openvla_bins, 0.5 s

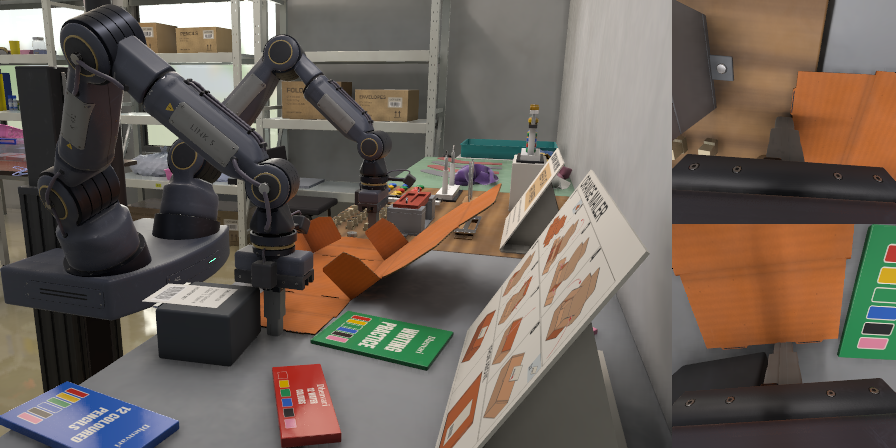R -94 158 882, -1 97 23, 95 9 -31, 0. L 92 29 1416, 0 97 25, -32 24 -92, 0. Base. Camera 1195, 1 -97 -24

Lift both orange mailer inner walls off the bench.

128 113 125 128 128 128 0 128 113 123 128 128 128 0 128 128 128
